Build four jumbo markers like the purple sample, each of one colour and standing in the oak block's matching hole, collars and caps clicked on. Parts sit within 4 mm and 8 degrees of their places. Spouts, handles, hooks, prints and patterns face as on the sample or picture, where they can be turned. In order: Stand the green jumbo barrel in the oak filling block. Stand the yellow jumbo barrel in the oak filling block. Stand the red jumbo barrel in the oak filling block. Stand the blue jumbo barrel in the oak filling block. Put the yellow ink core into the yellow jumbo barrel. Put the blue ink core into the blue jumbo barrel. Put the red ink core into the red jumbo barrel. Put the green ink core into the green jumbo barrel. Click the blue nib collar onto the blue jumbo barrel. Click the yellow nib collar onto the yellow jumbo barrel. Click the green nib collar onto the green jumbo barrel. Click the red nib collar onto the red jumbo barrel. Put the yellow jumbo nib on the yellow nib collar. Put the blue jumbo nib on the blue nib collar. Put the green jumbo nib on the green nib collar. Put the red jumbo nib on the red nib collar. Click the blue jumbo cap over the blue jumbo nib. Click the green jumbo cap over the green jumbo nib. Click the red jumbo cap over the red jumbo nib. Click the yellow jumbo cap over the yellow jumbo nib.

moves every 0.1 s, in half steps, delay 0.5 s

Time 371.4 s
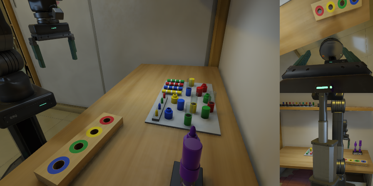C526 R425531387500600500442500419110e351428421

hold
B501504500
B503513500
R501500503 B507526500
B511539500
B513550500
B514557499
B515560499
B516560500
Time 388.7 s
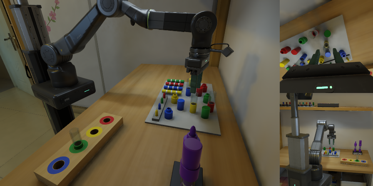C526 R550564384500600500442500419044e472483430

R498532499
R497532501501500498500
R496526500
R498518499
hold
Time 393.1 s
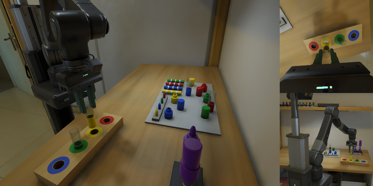C526 R456561351500600500442500419025e422445416

hold
hold
hold
R501500503
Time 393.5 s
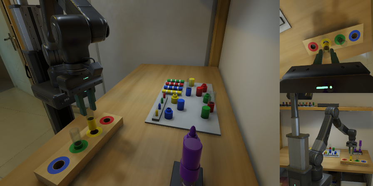C526 R456562351500600500442500419025e423446415

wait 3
R499506502
R502516501
R502524501
R499524502
R499526504
R499528502
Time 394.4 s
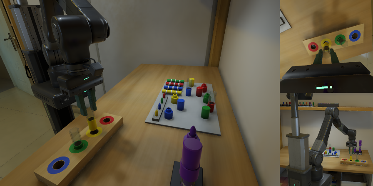C526 R457563351500600500441500419025e423446415

R499524502
R499518502
hold
hold
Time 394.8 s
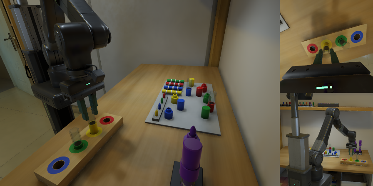C526 R457567351500600500441500419025e425448413

hold
R499498502498500499513
hold
hold
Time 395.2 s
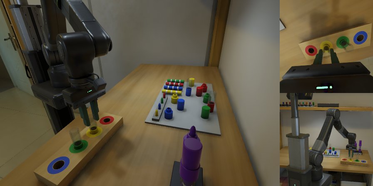C526 R457573351500600500441500419025e427450411

hold
hold
hold
R497478501
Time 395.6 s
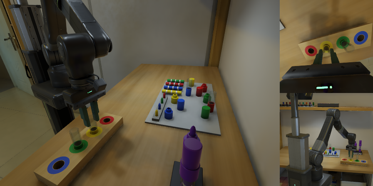C526 R457573351500600500441500419027e427450411

R501458503500500500506
R512440507501500498500
R532434512499500497500
R561440520497500497500
R587454530496500494500
R600468535496500494500
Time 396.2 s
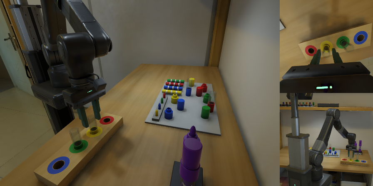C526 R457571351500600500441500419038e426449412

R604476536495500492500
R606482535495500492500
R606486535495500492500
R606490535493500489500
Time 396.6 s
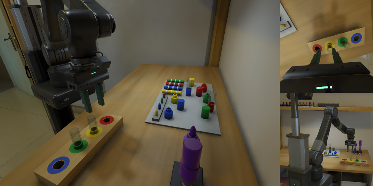C526 R464558353502600498441500419038e424445418

R606492537493500489500
R606496537493500489500
R606498535493500489500
R606500535493500489500
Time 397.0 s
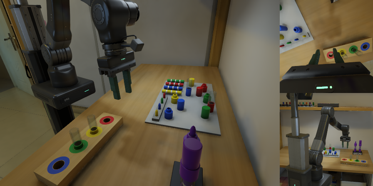C526 R487553360507600495441500419044e431446424

R606502535493500489500
R606504535493500491500
R606506535495500492500
R605510534495500490500
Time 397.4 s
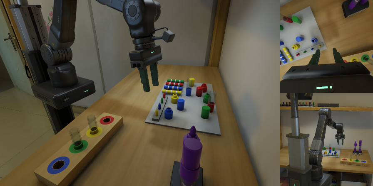C526 R510552368514599490441500419044e441450428

R603512534495500492500
R599518532495500492500
R591524531496500492500
R564526522
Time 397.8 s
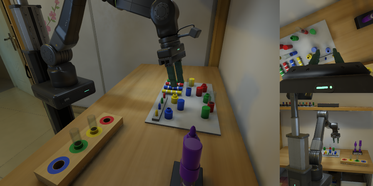C526 R533552375520597485441500419044e452457432

R536524511499500497500
R515518506
R503514503499498497500
R498508499
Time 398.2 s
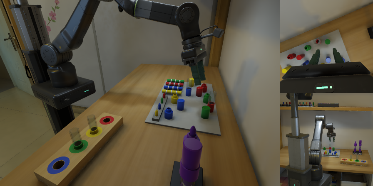C526 R556556382525595481441500419044e464469435

R496504499
R496502499
hold
hold
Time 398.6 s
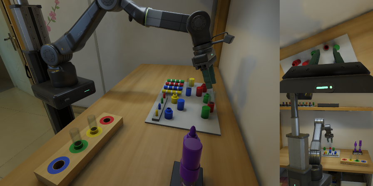C526 R566561386527594480441500419044e471477437

hold
hold
hold
R496498499
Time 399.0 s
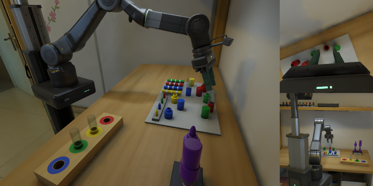C526 R566563386528594480442500419044e471478437

hold
R496498499
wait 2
R501510498
R503524497
R508536495
R509536493
R507530494
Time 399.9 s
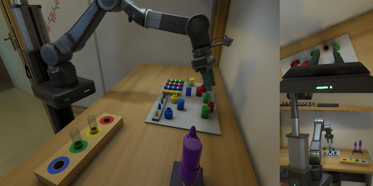C526 R566563386528594480442500419044e471478436

R504518495
R501508498
hold
hold
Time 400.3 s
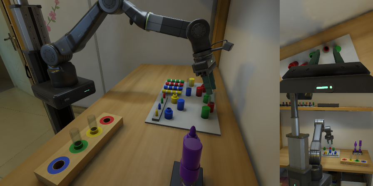C526 R567568385528594480442500419044e473481436

R498498499500502500477
R498498499
hold
hold
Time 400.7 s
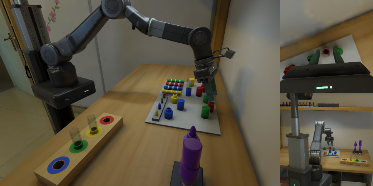C526 R569573384528594480441500419044e475485435

hold
hold
R497498501500500500495
hold
